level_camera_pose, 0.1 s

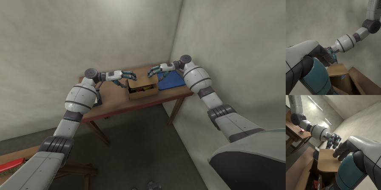R 97 488 623, -63 78 -1, -75 -61 -27, 100, tips 21 -3 154, 30 118 155, 6 117 155. L -102 482 558, 68 70 23, -72 69 2, 96, tips 22 1 153, 29 -115 155, 5 -116 155. Base. Camera 664, 0 75 67, 100 0 0
R524622406437578499425439473100t500500500i500500500m500500500 L474621390568570523428569502096t500500500i500500500m500500500 B500500500

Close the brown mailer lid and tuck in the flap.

R524623406437578499425439474099m499498500 L476622389556580522417556508100t500501500i500498500m500497500
